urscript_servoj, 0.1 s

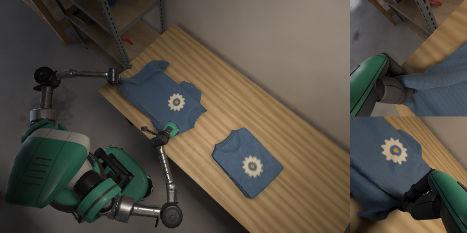R joints 84 62 -71 122 57 -72 50, 517 -167 907, 0 0 -100, 98 19 0, 0, tips 14 42 124, 22 51 126, 5 51 126, -13 47 121, -27 49 109. L joints 109 53 -98 102 73 -102 125, 536 274 906, -1 -19 -98, -20 -96 18, 0, tips 18 -41 124, 22 -53 126, 4 -47 125, -12 -47 122, -28 -49 109. Torso joints 190. Base. Camera 329 -389 2077, 23 21 -95, 68 -73 0
servoj([1.4677, 1.0775, -1.2459, 2.1295, 1.0026, -1.2649, 0.8755]) # right
rq_move(255) # right
set_thumb([0.014, 0.042, 0.124]) # right
set_index([0.022, 0.051, 0.126]) # right
set_middle([0.005, 0.051, 0.126]) # right
set_ring([-0.013, 0.047, 0.121]) # right
set_little([-0.027, 0.049, 0.109]) # right
servoj([1.9083, 0.9249, -1.7082, 1.7723, 1.2657, -1.7879, 2.1848]) # left
rq_move(255) # left
set_thumb([0.018, -0.041, 0.124]) # left
set_index([0.022, -0.053, 0.126]) # left
set_middle([0.004, -0.047, 0.125]) # left
set_ring([-0.012, -0.047, 0.122]) # left
set_little([-0.028, -0.049, 0.109]) # left
set_torso([0.190])
set_base([0.000, 0.000, 0.0000])

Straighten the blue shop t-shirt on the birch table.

servoj([1.4357, 1.1007, -1.2597, 2.1874, 1.0254, -1.3084, 0.9046]) # right
set_thumb([0.022, 0.086, 0.095]) # right
set_index([0.018, 0.023, 0.111]) # right
set_middle([0.005, 0.035, 0.117]) # right
set_little([-0.028, 0.049, 0.109]) # right
servoj([1.8534, 1.0216, -1.6809, 1.8441, 1.3360, -1.7374, 2.2502]) # left
set_thumb([0.022, -0.086, 0.096]) # left
set_index([0.018, -0.023, 0.111]) # left
set_middle([0.005, -0.036, 0.118]) # left
